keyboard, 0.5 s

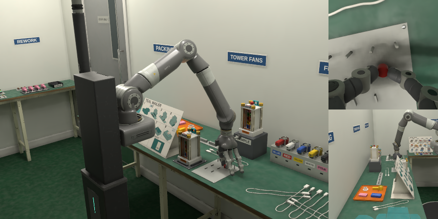R 299 842 1613, 0 100 0, 41 0 -91, 13, tips 0 -20 175, 30 104 172, 0 16 178, -30 106 171. Base. Camera 881, -1 31 95, 100 4 0

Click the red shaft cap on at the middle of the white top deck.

> a4 r92 w2 x13 index 0 -3 1 ring 0 -1 1
